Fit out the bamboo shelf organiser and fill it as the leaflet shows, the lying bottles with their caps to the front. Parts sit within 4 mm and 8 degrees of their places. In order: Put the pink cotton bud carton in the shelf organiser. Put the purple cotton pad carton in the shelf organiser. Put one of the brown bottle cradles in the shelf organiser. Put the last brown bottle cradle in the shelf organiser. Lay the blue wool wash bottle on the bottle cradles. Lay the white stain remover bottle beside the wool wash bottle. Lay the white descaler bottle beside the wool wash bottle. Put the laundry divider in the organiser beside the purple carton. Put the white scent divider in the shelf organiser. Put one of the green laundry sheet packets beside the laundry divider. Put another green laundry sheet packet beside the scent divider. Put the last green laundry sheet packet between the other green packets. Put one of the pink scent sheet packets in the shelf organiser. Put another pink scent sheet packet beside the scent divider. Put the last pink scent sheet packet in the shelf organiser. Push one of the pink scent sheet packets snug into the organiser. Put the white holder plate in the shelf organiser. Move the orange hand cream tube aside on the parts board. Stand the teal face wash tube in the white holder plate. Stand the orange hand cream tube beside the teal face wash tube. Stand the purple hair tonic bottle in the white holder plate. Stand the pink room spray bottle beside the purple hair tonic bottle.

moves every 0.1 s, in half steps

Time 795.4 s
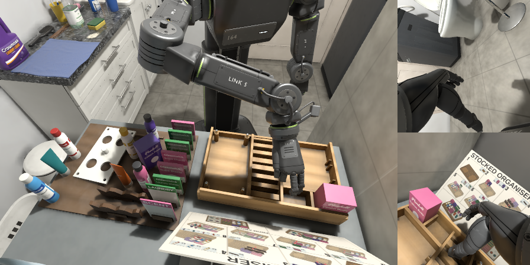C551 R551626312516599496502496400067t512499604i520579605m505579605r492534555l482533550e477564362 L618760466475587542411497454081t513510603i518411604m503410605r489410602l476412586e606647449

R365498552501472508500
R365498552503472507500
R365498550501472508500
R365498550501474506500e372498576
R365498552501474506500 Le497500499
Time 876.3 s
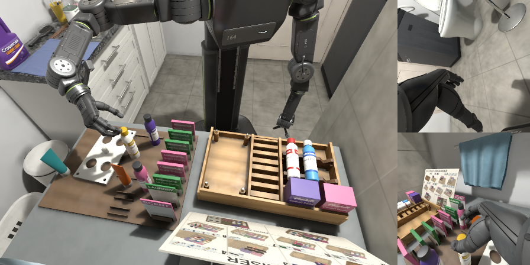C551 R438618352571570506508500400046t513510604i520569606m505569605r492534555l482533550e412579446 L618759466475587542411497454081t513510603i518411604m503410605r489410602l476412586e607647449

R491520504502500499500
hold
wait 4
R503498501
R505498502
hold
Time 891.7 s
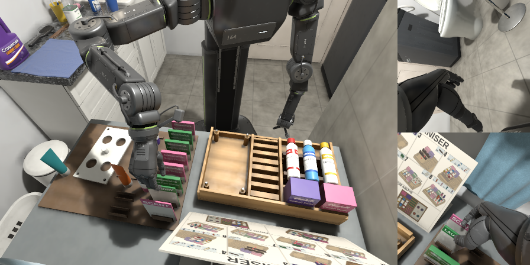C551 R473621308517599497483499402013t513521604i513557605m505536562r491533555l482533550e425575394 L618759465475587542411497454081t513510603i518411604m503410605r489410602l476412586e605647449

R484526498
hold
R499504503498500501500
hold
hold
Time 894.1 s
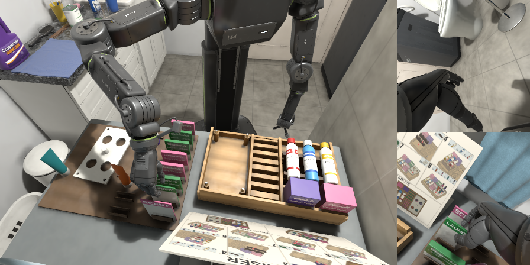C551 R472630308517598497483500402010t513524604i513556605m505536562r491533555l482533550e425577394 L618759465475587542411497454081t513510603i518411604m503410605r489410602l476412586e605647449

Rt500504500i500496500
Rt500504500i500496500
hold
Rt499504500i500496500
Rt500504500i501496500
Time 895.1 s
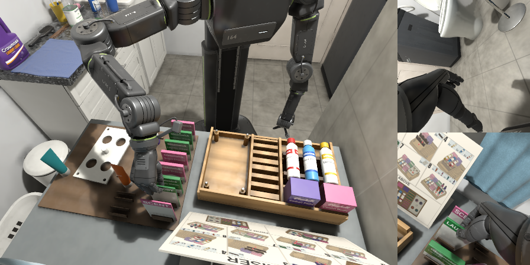C551 R472630308517598497483500402000t513533605i513547606m505536562r491533555l482533550e425577394 L618759465475587542411497454081t513510603i518411604m503410605r489410602l476412586e605647449

Rt500506498i501495498m500500499r500501498l500500499
R501496502m500500498r501500497l500500498
R501476502i501494498m500500497
R503452501t501505498r500500498l500500498
R504424500510502498500m500500497r500500498l500500498
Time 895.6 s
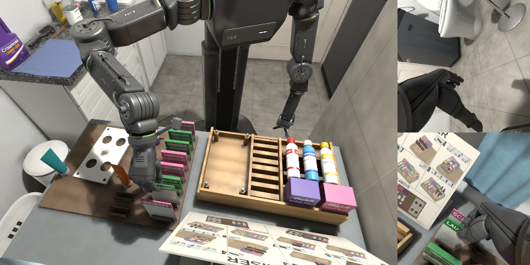C551 R472625308517598497483500402000t513534604i514547605m505536559r492534552l482533548e425577395 L618759465475587542411497454081t513510603i518411604m503410605r489410602l476412586e605647449

R512408497521502497500e516470473
R533398490529500496500 Le504500498
R558398483531500495500m500501498r500501499l500501498
R586416476518502496500e563458430
R608436473503504501500e565450435
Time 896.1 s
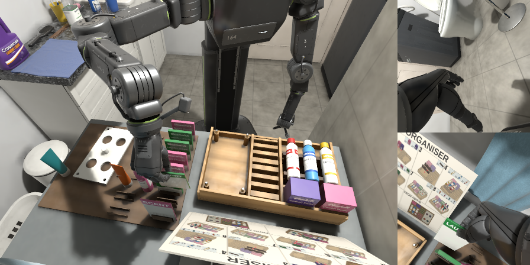C551 R482606305520597514481518403000t513534604i514546605m505537556r492534551l482534545e433570385 L618759465475587542411497454081t513510603i518411604m503410605r489410602l476412586e606647449

R622458473491504504500r500501499e568452441
R631474478485504505500e570456446
R632488486484506503500e575468447
R635498494486506502500e577468452
R636506504486506502500e581472455
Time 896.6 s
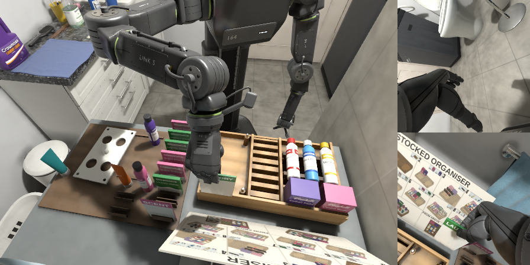C551 R510602301518598504477508403000t513534604i514546605m505537556r492535550l482534545e448561373 L618760465475587542411497454081t513510603i518411604m503410605r489410602l476412586e606647449

R635514516486504502500e583466460
R632520526486504502500e585468466 Le503500501
R627526533486504502500e589472469
R613538532487504501500e587478474
R594548528489504500500e578492478
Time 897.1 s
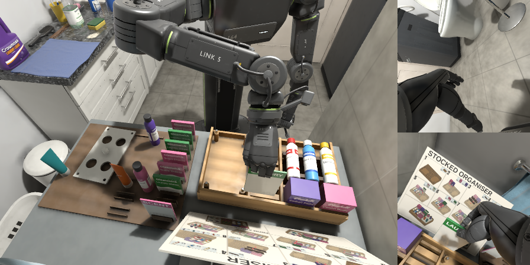C551 R536608306516599494474498403000t513534604i514546605m505537556r492535550l482534545e466555366 L618760465475587542412497454081t513510603i518411604m503410605r489410602l476412586e605647450

R561554518
R531550510
R510534507
hold
hold
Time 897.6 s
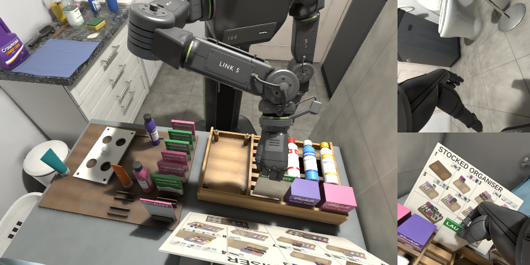C551 R542616308516598492473496404000t513534604i514546605m505537556r492535550l482534545e473557364 L618760465475587542411497454081t513510603i518411604m503410605r489410602l476412586e606647449

hold
hold
hold
R498500501
R496500502
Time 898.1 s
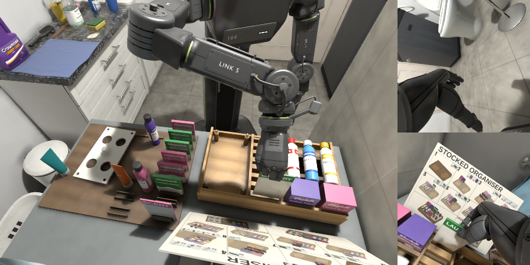C551 R542616308516598492473496404000t513534604i514546605m505537556r492535550l482534545e473557364 L618760465475587542411497454081t513510603i518411604m503410605r489410602l476412586e606647449

hold
R496498502
hold
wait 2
R501504502
R501512502501498502500
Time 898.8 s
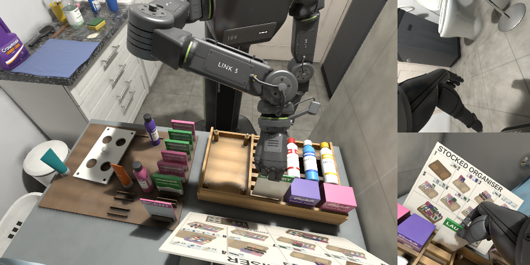C551 R542617307516598492473496404000t513534604i514546605m505537556r492535550l482534545e473557364 L618760465475587542411497454081t513510603i518411604m503410605r489410602l476412586e606647449

R501518502
R499522503
R499524503
R499524503
R499524503
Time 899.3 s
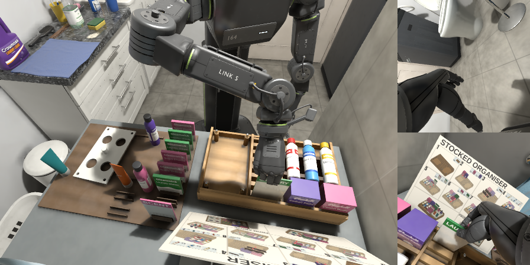C551 R542622307515598492474496403000t513534604i514546605m505537556r492535550l482534545e473560363 L618760465475587542411497454081t513510603i518411604m503410605r489410602l476412586e606647449

R499522503
R499514503
hold
hold
hold
R501510502500496500500
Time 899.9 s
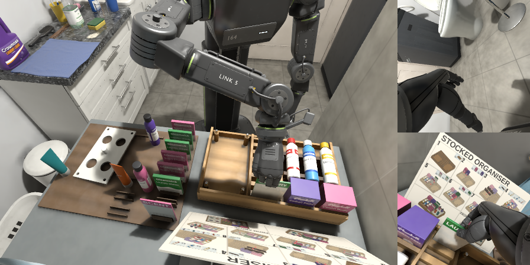C551 R542624308515598492474496403000t513534604i514546605m505537556r492535550l482534545e474561363 L618760465475587542411497454081t513510603i518411604m503410605r489410602l476412586e606647449

R501520502500490500500
R499524503e501510497
R498518501500494500500e502504499
R499510503
Rt501504499i501496499
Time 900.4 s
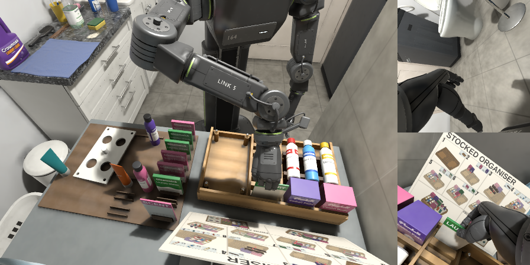C551 R542628307516599493479496402000t513534604i514546605m505537556r492535550l482534545e474563363 L618760465475587542411497454081t513510603i518411604m503410605r489410602l476412586e606647450

Rt500501500i500499500
Rt500499500i500501500
hold
Ri500499500
Ri500500499
Rt500496500i499504500
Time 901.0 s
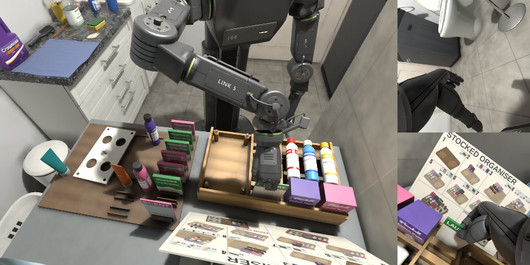C551 R542629308516599493479497402000t513532604i514547605m505537556r492535550l482534545e474563363 L618760465475587542411497454081t513510603i518411604m503410605r489410602l476412586e606647450

Rt500489500i499510500m500500502r500500502l500500501
Ri499510500m500501503r500499504l500500502
Rt500493500i500505500l501499504
Rt500498500i500501500m500500502r500499503
Rm500500502
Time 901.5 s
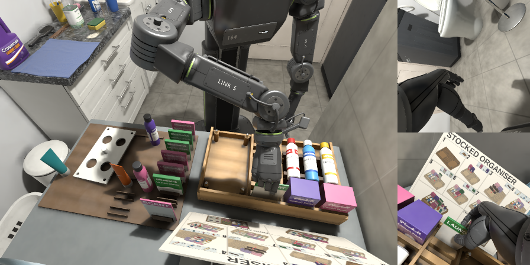C551 R542629308516599493479497402012t513522604i513557605m506538559r492534554l482533548e474563363 L618760465475587542411497454081t513510603i518411604m503410605r489410602l476412586e606647449

R498494501r500500502l500500501
R498476501m500500502l500500501
R496454502t500499500i500501500
R480446500
R457454497499498498500m500499501
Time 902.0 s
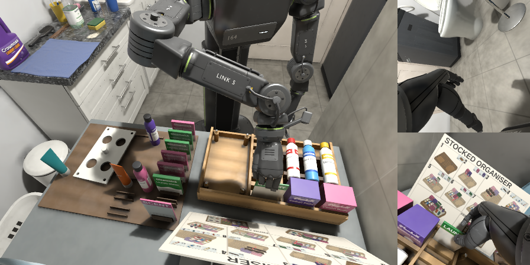C551 R541623307516599493479496402013t513522604i513557605m506538561r492534556l482533550e472560363 L618760465475587542411497454081t513510603i518411604m503410605r489410602l476412586e606647450

R422472492499498494500e427488524
R392486490500498491500e406498534
R371494486500498491500m500500501e394506543
R363498487500498491500e394512552 Le504500498
R362498486500498491500e398516557
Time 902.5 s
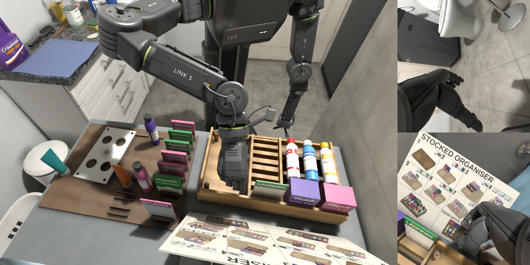C551 R520619304521598493480497402013t513521604i513557605m506537562r492534556l482533550e453560371 L618760465475587542412497454081t513510603i518411604m503410605r489410602l476412586e605647450

R362498486500498489500e405516563
R364496485500500489500
R362498486500500489500
R364498487500500491500
R364498487500498491500
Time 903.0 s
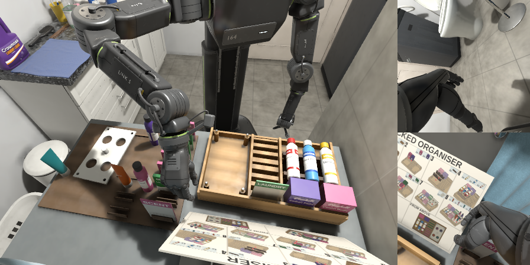C551 R490619300529596493481499402013t513521604i513557605m506537563r492534556l482533550e434564384 L618759466475587542411497454081t513510603i518411604m503410605r489410602l476412586e606647449

R378500487499498492500
R395504491499498492500e470510536
R429518493
R459528497
R485526500
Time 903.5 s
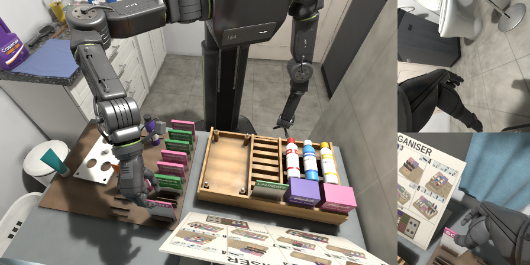C551 R470622298534594494482500402013t513521604i513557605m506537563r492534556l482533550e428567391 L618759465475587542411497454081t513510603i518411604m503410605r489410602l476412586e606647449

R496514502
hold
hold
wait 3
R503496503
R505496502
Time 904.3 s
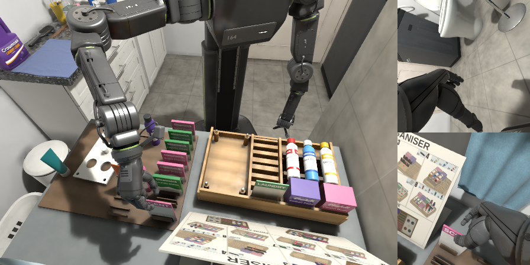C551 R470624298534594494482500402013t513521604i513557605m506537563r492534556l482533550e428567391 L618759465475587542411497454081t513510603i518411604m503410605r489410602l476412586e606647449

hold
R503498503
hold
hold
R500512504
R500524504
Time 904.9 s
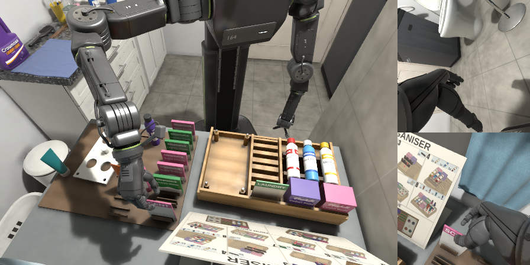C551 R470624298534594494482500402013t513521604i513557605m506537563r492534556l482533550e428567391 L618759465475587542411497454081t513510603i518411604m503410605r489410602l476412586e606647449

R499532503
R501530502
R501520502
hold
hold
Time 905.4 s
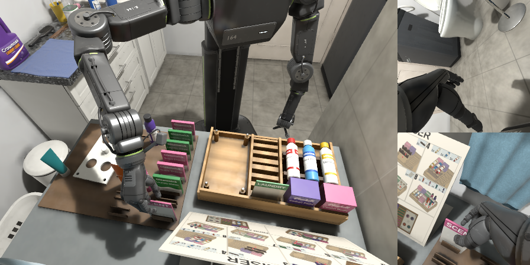C551 R470630298534594494482500402013t513521604i513557605m506537563r492534556l482533550e428569390 L618759465475587542411497454081t513510603i518411604m503410605r489410602l476412586e606647449

Rt500502500i500498500
Rt500504500i500496500
Rt500504500
Rt500504500i500496500
Rt500503500i500496500
Rt500503500i500496500
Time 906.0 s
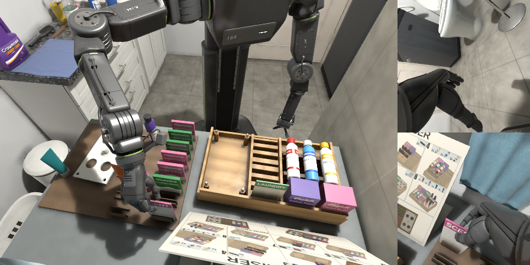C551 R470630298534594494482500402006t513526604i513552605m506537563r492534556l482533550e428569390 L618759465475587542411497454081t513510603i518411604m503410605r489410602l476412586e606647449

Rt499503500i500496500
Rt500504500i501495500
Rt500504500i501495500
Rt500504500i500495500
Rt500504500i500495500
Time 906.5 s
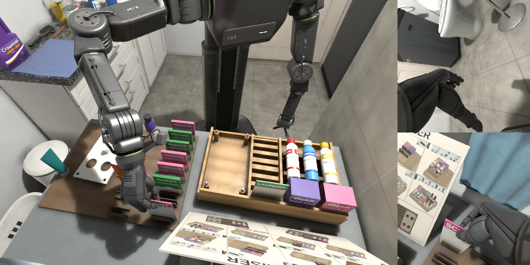C551 R470630298534594494482500402000t513531604i514546606m506537563r492534556l482533550e428569390 L618759465475587542411497454081t513510603i518411604m503410605r489410602l476412586e606647449

Rt500501500i500498500
Rt500504498i501495497m500500499r500500499
Rt500505498i501494497m500500497r500500497l500500498
R502494504t501508498i501493498
R502476504m500500497l500500498
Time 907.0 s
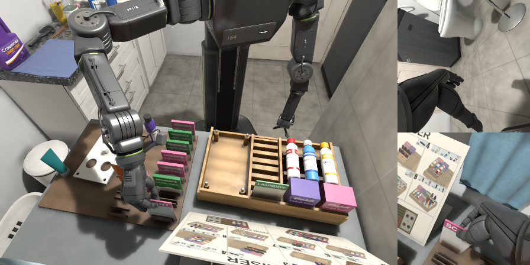C551 R470630298534594494482500402000t513532604i514545605m506537560r492534553l482533548e428569390 L618759465475587542411497454081t513510603i518411604m503410605r489410602l476412586e606647449

R502452504m500500497r500500498l500500498
R503424503r500500498
R510406507
R526392514m500500498r499501498l500501498
R546392523e502466504
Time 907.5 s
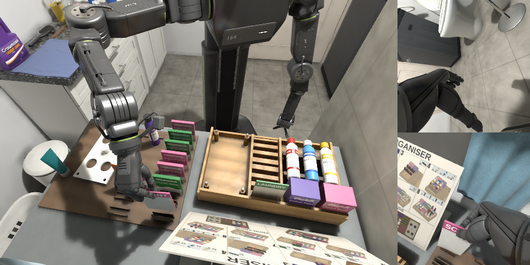C551 R471615299534594493482500402000t513532605i514545606m506537557r492534551l482534546e427566392 L618759465475587542411497454081t513510603i518411604m503410605r489410602l476412586e606647449

R574406532510500502500
R596428542520502504500
R612456548527504506500
R619476554527504506500
R621488555524504505500e552462455
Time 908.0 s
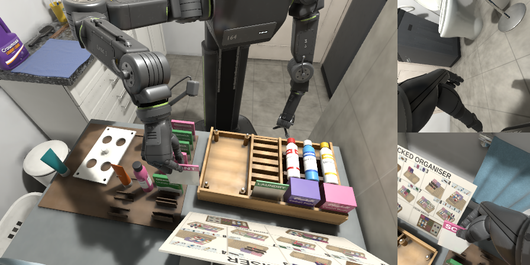C551 R490601307531595504480511403000t513532605i514545606m506537556r491535550l482534545e432558387 L618759465475587542411497454081t513510603i518411604m503410605r489410602l476412586e606647449

R622492557521504504500e556462455 Le496500500
R621494559512504503500e554462460
R621494559503504501500
R619494560491504500500
R619494560483504497500
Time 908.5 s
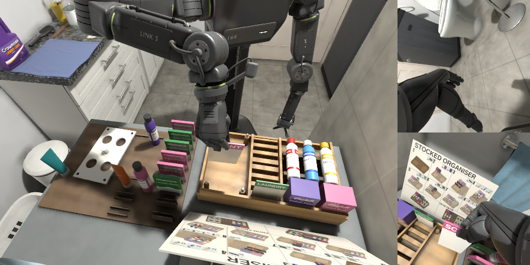C551 R515600320529595510476517404000t513532605i514545606m506537556r491535550l482534545e443551379 L618760465475587542411497454081t513510603i518411604m503410605r489410602l476412586e606647449

R620496562479504496500
R618498563476504495500e576460468
R615512560474504496500e589454469 Le502500499
R606530555474504496500e601454470
R584560545e596478470
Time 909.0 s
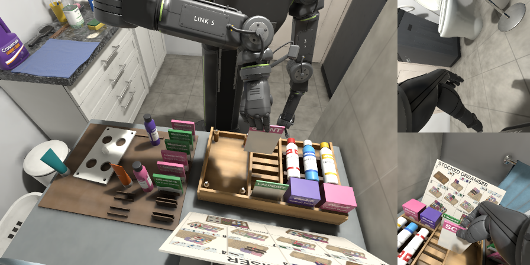C551 R540602332531595492473501404000t513532605i514545606m506537556r491535550l482534545e460543372 L618760466475587542411497454081t513510603i518411604m503410605r489410602l476412586e606647449

R559580533490502498500e578504469
R530580517e552524474
R512564508e530530480
R502538504
hold
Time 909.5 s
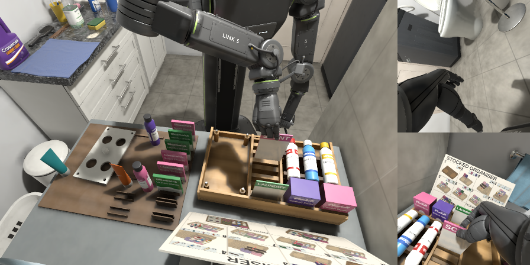C551 R548616336532594487472497404000t513532605i514545606m506537556r491535550l482534545e471546367 L618760465475587542411497454081t513510603i518411604m503410605r489410602l476412586e606647449

hold
hold
hold
hold
hold
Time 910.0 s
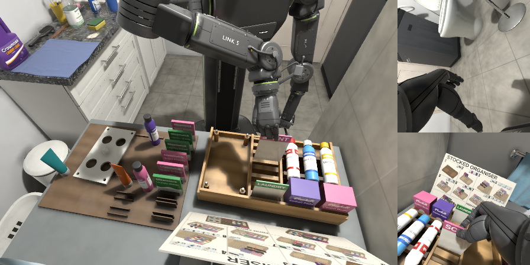C551 R548617336532594488472497404000t513532605i514545606m506537556r491535550l482534545e471546367 L618760465475587542411497454081t513510603i518411604m503410605r489410602l476412586e606647449

R496498502
hold
hold
hold
hold
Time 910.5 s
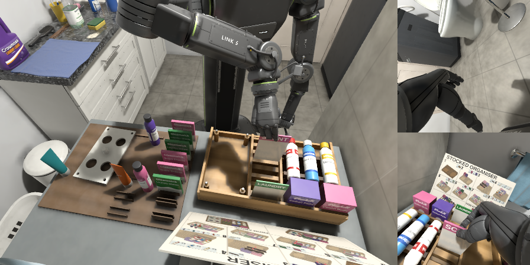C551 R548617336532594488472497404000t513532605i514545606m506537556r491535550l482534545e471546367 L618760465475587542411497454081t513510603i518411604m503410605r489410602l476412586e606647449

R501500502500502500500
R500502500497504499500
R498504501
R498506501497504497500
R499512503
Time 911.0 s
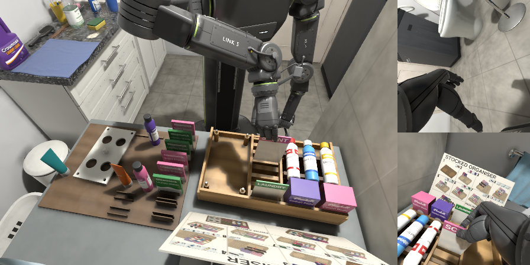C551 R548617336532594486470496405000t513532605i514545606m506537556r491535550l482534545e471547367 L618760465475587542411497454081t513510603i518411604m503410605r489410602l476412586e606647449

R499520503
R499524503
R499526503
R499524503
R499524503
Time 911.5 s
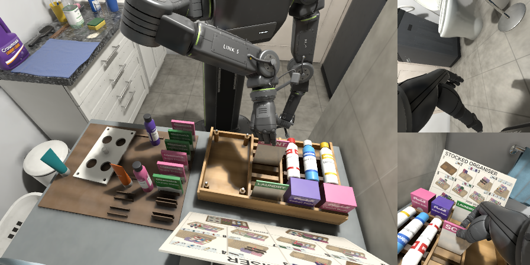C551 R548622336533593485470496405000t513532605i514545606m506537556r491535550l482534545e472550366 L618760465475587542411497454081t513510603i518411604m503410605r489410602l476412586e606647449

R498516501
hold
hold
hold
R501510502500496500500e504500498
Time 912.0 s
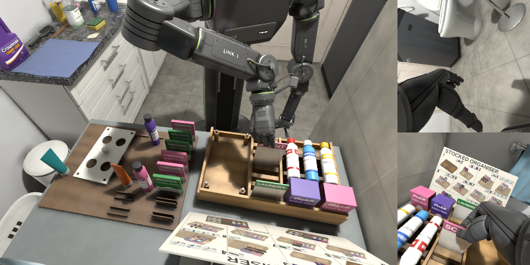C551 R548625336533593485470496405000t513532605i514545606m506537556r491535550l482534545e473552365 L618760465475587542411497454081t513510603i518411604m503410605r489410602l476412586e606647449

R501518502499492503500 Le498500501
R501522502499490503500
R499518503
R499510503
R499504503t501505498i501495498
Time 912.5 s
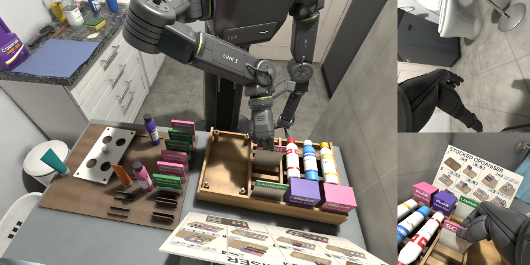C551 R548628336533594486474495404000t513532605i514545606m506537556r491535550l482534545e473553365 L618760465475587542412497454081t513510603i518411604m503410605r489410602l476412586e606647449

Rt500502500i500498500
Rt500499500i500501500
Rt500499500i500501500
Rt500498500i500502500
Rt500497500i500502500
Ri500502500
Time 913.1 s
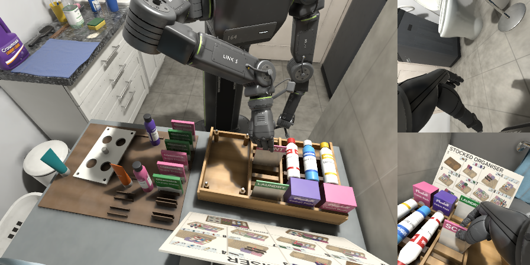C551 R548629336533594486474495404000t512529605i514547606m506537556r491535550l482534545e473553365 L618760465475587542411497454081t513510603i518411604m503410605r489410602l476412586e606647449

Rt500499500i499503500m500500502r500500502l500500501
Rt500502500i499502500m500499503l500500502
Ri500501500m500499503r500500503l500500503
Rt500499500i500502500m500499503l501499504
Rt500492500i499507500
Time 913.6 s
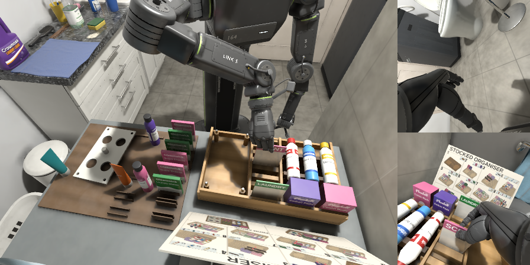C551 R548629336533594486474495404001t512529605i513550606m506536560r491535553l482534548e473553365 L618760465475587542411497454081t513510603i518411604m503410605r489410602l476412586e606647449

Rm500500502r500500502
hold
Rm499501502
Rr500499501
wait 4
R498496501
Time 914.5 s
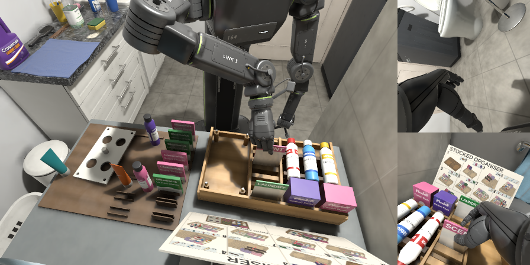C551 R548629336533594486474495404012t512522605i512556606m505537562r491534555l482533550e473553365 L618760465475587542411497454081t513510603i518411604m503410605r489410602l476412586e606647449

R498474501
R496452500i500501500
R479448498t500496500i500504500e468470517
R455460492502498499500e447476524
R420482483504496498500
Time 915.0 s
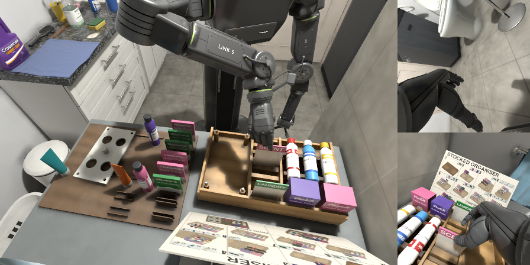C551 R545621335533594487474495403016t512520605i513559606m505537563r491534555l482533550e468549367 L618760466475587542411497454081t513510603i518411604m503410605r489410602l476412586e606647449

R390498475504496500500i500501499e383524542
R371508473504496500500e362550554
R362510472504496500500e361562567
R362512470504496500500e371566578
R360512471504494500500
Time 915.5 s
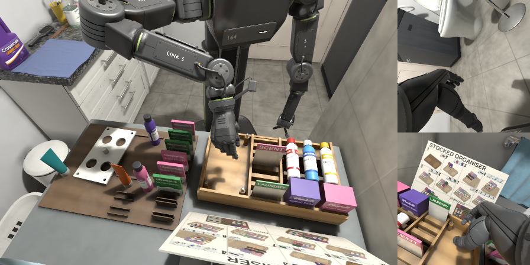C551 R519622329534594491478499403017t512518605i513560605m505537563r491534555l482533550e441558379 L618759465475587542411497454081t513510603i518411604m503410605r489410602l476412586e606647449

R362512470504494500500
R362510470504496500500
R362510470504496500500
R363512470504496500500
R373512472503496501500
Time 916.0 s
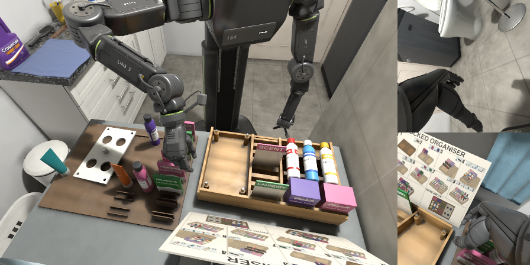C551 R489625322534594496482503402017t512518605i513560605m505537563r491534555l482533550e424567396 L618759466475587542411497454081t513510603i518411604m503410605r489410602l476412586e607647449

R391516477503496501500
R423526484
R457534493501498502500
R484528498
R496514502
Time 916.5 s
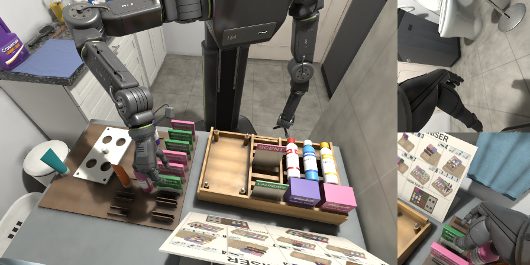C551 R473631318534594498484504401017t512518605i513560605m505537563r491534555l482533550e420570402 L618759465475587542411497454081t513510603i518411604m503410605r489410602l476412586e607647449

hold
R501498502
hold
hold
R503508501502500499500
R503520501504500498500
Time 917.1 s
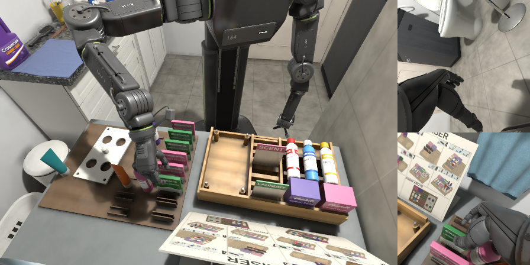C551 R473632318534594499484504401017t512518605i513560605m505537563r491534555l482533550e420570402 L618759465475587542411497454081t513510603i518411604m503410605r489410602l476412586e607647449

R503526503
R502526504
R502516504
hold
hold
